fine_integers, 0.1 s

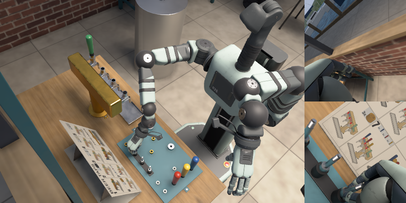R 550 -95 46, 0 0 -100, 99 15 0, 0, tips 12 32 104, 13 49 105, 6 37 57, -8 34 51. L 497 302 542, 1 0 -100, -66 -75 -1, 81, tips 13 10 103, 18 -89 104, 3 -89 105, -11 -90 102. Base. Camera 862 337 1237, -39 -43 -81, -80 60 7
55049,-9525,4595,20453,23826,-28,0,1225,3166,10440,1329,4858,10521,568,3695,5657,-827,3396,5053,49748,30224,54242,-29364,11091,-131,8060,1261,1029,10332,1774,-8900,10427,336,-8949,10526,-1055,-9013,10209,0,0,0

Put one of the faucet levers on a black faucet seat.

55008,-9504,4404,20459,23847,-64,0,1334,4004,10117,1426,4109,10295,567,3694,5398,-828,3396,4875,49814,30246,54212,-29368,11092,-123,8060,1261,1029,10332,1774,-8900,10427,336,-8949,10526,-1055,-9014,10208,8,-10,2
